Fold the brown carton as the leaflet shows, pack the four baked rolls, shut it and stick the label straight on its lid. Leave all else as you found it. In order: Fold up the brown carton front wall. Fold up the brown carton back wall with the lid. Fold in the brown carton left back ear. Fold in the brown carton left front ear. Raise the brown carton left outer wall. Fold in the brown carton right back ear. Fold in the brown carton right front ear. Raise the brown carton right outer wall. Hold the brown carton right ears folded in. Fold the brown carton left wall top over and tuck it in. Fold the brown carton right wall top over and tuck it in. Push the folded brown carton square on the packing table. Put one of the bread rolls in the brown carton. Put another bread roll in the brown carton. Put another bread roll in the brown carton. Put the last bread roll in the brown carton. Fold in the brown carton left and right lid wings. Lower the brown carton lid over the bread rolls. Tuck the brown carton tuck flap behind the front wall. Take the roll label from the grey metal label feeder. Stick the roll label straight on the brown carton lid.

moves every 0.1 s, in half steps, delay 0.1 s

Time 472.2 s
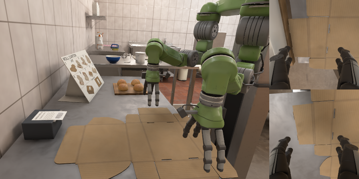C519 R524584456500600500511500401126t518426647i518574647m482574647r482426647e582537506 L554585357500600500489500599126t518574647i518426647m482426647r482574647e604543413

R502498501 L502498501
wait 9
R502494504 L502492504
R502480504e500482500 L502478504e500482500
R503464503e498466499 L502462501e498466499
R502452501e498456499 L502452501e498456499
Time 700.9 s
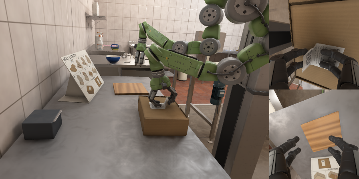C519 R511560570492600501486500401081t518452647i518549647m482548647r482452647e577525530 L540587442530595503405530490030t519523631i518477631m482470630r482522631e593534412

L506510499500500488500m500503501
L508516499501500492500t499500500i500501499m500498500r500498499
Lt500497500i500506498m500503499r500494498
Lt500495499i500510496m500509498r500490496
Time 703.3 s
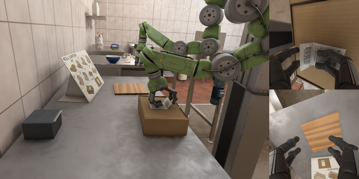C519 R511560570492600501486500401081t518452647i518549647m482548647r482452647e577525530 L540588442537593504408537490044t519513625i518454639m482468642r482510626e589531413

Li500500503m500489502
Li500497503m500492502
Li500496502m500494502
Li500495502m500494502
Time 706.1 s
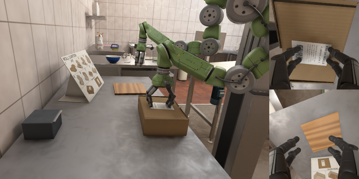C519 R512560570491600501486500401081t518452647i518549647m482548647r482452647e577525530 L535585442499600500401499489074t518545646i518455647m482455646r482545646e602542407

hold
L504486497r500501501
L504462497
L494442489497500505500
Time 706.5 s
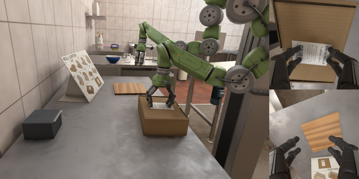C519 R511560570492600501486500401081t518452647i518549647m482548647r482452647e577525530 L535585442499600500401499489074t518545646i518455647m482455646r482545647e602541407

L484436476496500515500
L471440456493500525500
L459448437489500536500
L452452430488500540500
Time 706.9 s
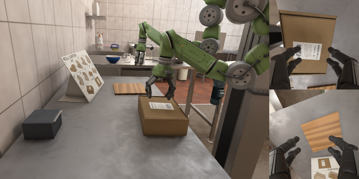C519 R511560570492600501486500401081t518452647i518549647m482548647r482452647e577525530 L531572436489599497401489489074t518545646i518455647m482455646r482546647e603538407

L449452428488500542500
L449454428488500542500
L449454428486500542500
L450454430486500542500
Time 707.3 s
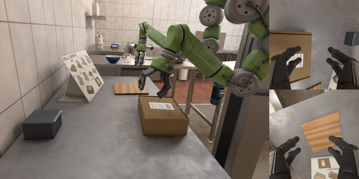C519 R511560570492600501486500401081t518452647i518549647m482548647r482452647e577525530 L519562421460591490409459491074t518545646i518455647m482455646r482546647e606546408

L452456434488498540500
L469472456492498527500
hold
L499498496
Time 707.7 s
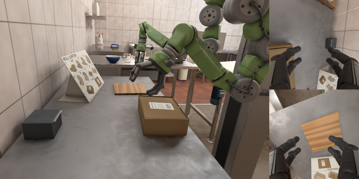C519 R511560570492600501486500401081t518452647i518549647m482548647r482452647e577525530 L509553409438577483423437495074t518545646i518455647m482455646r482546647e608551409

hold
hold
hold
hold
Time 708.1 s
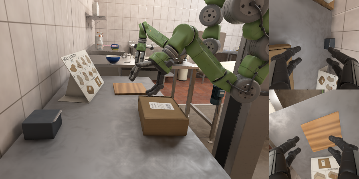C519 R511560570492600501486500401081t518452647i518549647m482548647r482452647e577525530 L509553408438576482423436495074t518545646i518455647m482455646r482546647e609551409

hold
hold
hold
hold
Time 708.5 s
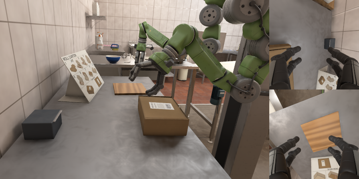C519 R511560570492600501486500401081t518452647i518549647m482548647r482452647e577525530 L509553408437576482423436495074t518545646i518455647m482455646r482546647e609551409

done
